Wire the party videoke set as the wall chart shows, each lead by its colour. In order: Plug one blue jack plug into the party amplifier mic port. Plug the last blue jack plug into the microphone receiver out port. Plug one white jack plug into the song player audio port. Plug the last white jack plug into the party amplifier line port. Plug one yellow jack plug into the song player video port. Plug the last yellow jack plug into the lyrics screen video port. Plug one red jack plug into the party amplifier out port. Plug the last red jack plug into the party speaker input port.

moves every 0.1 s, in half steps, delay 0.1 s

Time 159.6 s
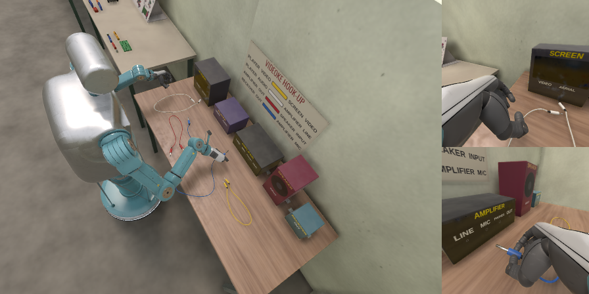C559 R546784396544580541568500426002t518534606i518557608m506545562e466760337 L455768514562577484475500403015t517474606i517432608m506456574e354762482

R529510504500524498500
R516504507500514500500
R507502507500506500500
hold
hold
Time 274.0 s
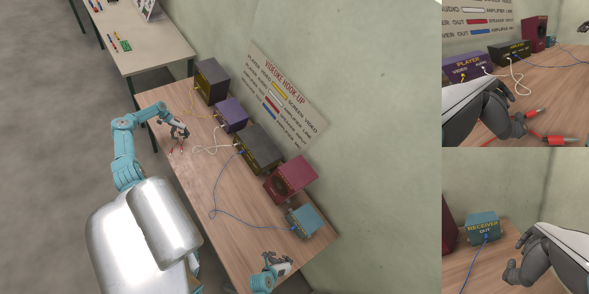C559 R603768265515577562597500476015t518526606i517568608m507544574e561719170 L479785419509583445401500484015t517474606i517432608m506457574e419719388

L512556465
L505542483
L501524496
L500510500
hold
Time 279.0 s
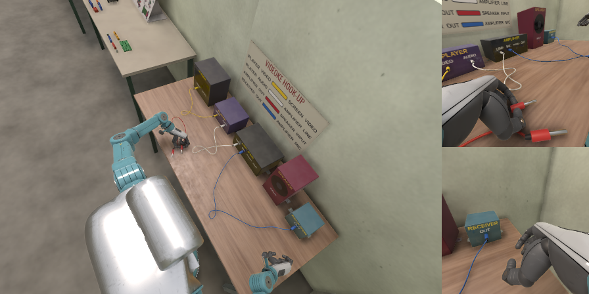C559 R603768265515577562597500476015t518526606i517568608m507544574e561718170 L482793411510583445402500481002t518466606i518443609m507455563e416734379

L581462458498446498500
L583474455500444498500t501493497i502509495
L578484459500448498500t501492496
L567490465499456496500t501491496i502510494e500464522
L555496469497464496500t501490495i501511493e508492511
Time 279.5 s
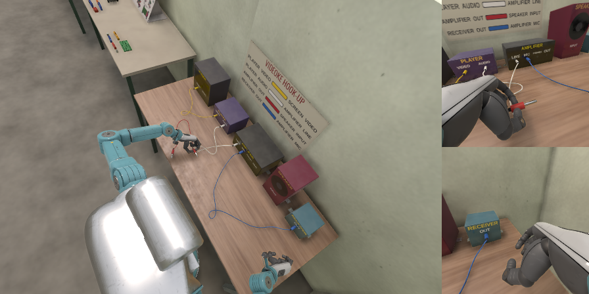C559 R603768265515577562597500476015t518526606i517568608m507544574e561718170 L503784401533583455420499440002t518466607i520443609m507455563e405727377

L553496469497468496500e513548481
L561498466500460498500e528608444
L572500464500450500500t501491496i501510495
L584500461500444498500t501490495i502511494
L591502456502438498500
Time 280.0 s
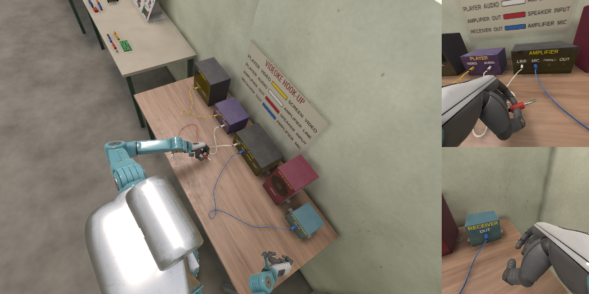C559 R603767265515577562597500476015t518526606i517568608m507544574e561718170 L520784392549582469447499415002t518466606i518444609m507455563e412744369

L596504451502434498500
L600506448500434500500e658572388
L602510448500434500500e657534417
L603510445500434500500e653504450
L598508448502438500500e645480472
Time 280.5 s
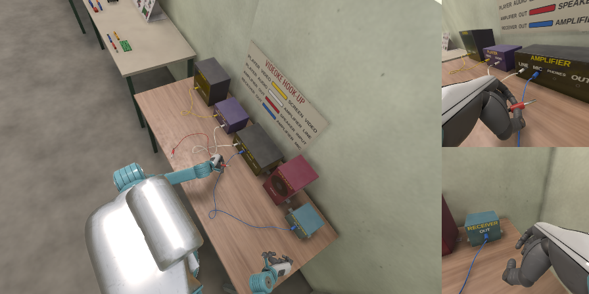C559 R603768265515577562597500476015t518526606i517568608m507544574e561719171 L546785380559581501504499400002t518466606i518444609m507455563e450768341

L583506457502446500500e629466483
L565506465502458500500e604462488
L544504475502470500500e575466496
L528502486500482500500t501492496i502509495e547474501
L513502493500492500500t500495498i501506497e523484506
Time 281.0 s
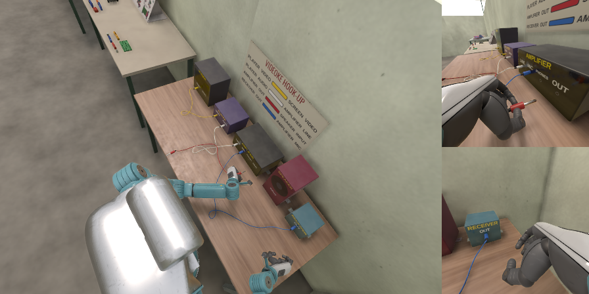C559 R603768265515577562597500476015t518526606i517568608m507544574e561719170 L566786370553580529547500412002t518466606i518444609m507455563e481760335

L506502499500496500500t501495498e508492511
Le502496512
hold
L500500500
hold
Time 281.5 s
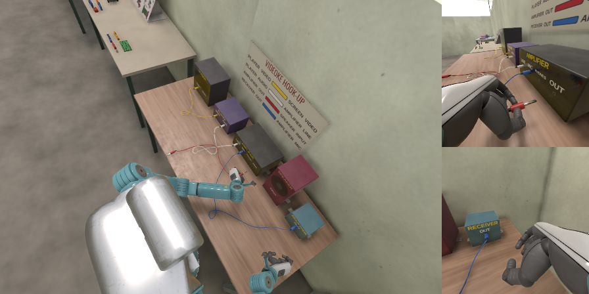C559 R603768265515577562597500476015t518526606i517568608m507544574e561719170 L568787369551580531551501414002t518466607i518443609m507455563e485757337

hold
L509500506498498500500e512490510
L521498512496496503500e525478513
L530498521497496505500e540466515
L537498521497496505500e546458516
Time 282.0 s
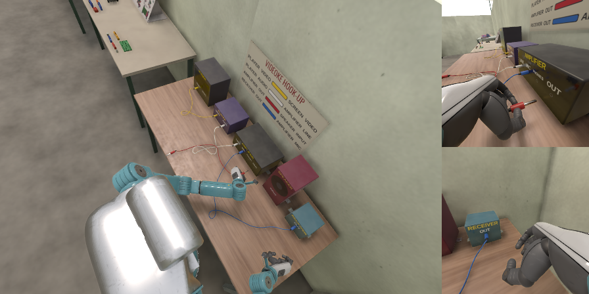C559 R603768265515577562597500476015t518526606i517568608m507544574e561719170 L571787371550581531553500415002t518466607i518443609m507455563e488755339

L532498520498496502500i501507496e541462512
L523498514498496502500t500494497i501508495e530472508
L512498508t500495498i501507496e518482507
L505498503e505490507
hold
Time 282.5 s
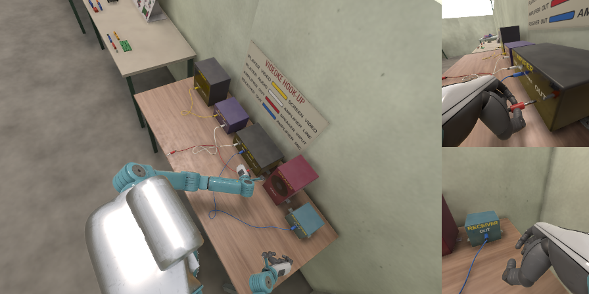C559 R603768265515577562597500476015t518526606i517568608m507544574e561719170 L577786375547583531555500417002t518467607i518443609m507455563e497746342

L500502500
hold
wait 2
L502500500
L504500501e503494507
L509498502e508490509
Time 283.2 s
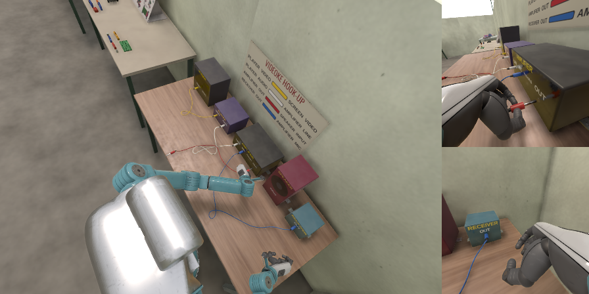C559 R603768265515577562597500476015t518526606i517568608m507544574e561718170 L578786375547583531555500417002t518467607i518443609m507455563e497746342

L509500506e509490504
L509500506e508488500
L509500506
L509498504
hold
